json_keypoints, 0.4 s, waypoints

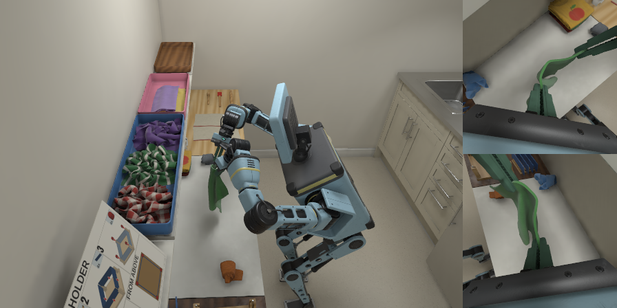R 520 -98 309, 37 52 -77, 93 -23 30, 3. L 512 29 335, 41 -25 -88, -77 -61 -19, 3. Base. Camera 532 1171 1348, -5 -78 -62, -100 5 2
{"right": {"points": [475.4, -160.3, 401.1, 509.5, -94.9, 305.7, 531.0, -100.2, 312.6]}, "left": {"points": [463.2, 58.6, 440.0, 503.6, 21.6, 332.6, 521.3, 35.6, 336.9]}, "base": [0.0, 0.0, 0.000]}

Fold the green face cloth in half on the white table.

{"right": {"points": [468.2, -160.2, 405.7, 508.8, -102.8, 307.7, 530.9, -108.6, 316.5]}, "left": {"points": [462.5, 50.5, 431.0, 505.2, 17.7, 323.0, 526.1, 27.7, 331.1]}, "base": [0.0, -0.2, 0.000]}
